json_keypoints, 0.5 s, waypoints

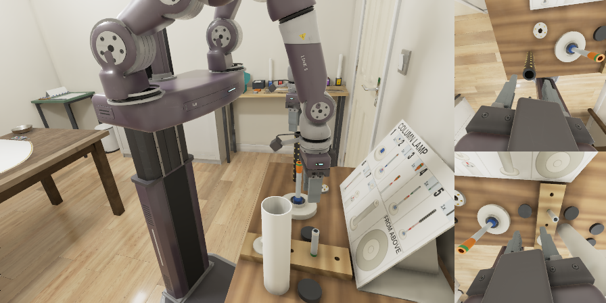R 422 -6 168, 0 1 -100, 50 -87 -1, 40. L 280 275 233, -1 0 -100, 0 -100 0, 54. Base. Camera 559 -533 547, -53 73 -43, 83 56 -9
{"right": {"points": [422.1, -6.6, 288.4, 407.3, 20.4, 168.6, 437.2, -31.4, 168.2]}, "left": {"points": [280.9, 275.7, 353.3, 280.0, 238.3, 233.4, 280.0, 312.3, 233.2]}, "base": [0.0, 0.0, 0.000]}

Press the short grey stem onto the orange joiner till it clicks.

{"right": {"points": [454.9, -64.2, 253.4, 440.8, -37.8, 133.4, 470.7, -89.7, 133.4]}, "left": {"points": [281.1, 274.8, 353.4, 280.2, 237.6, 233.4, 280.2, 311.6, 233.3]}, "base": [-0.2, 0.1, 0.000]}
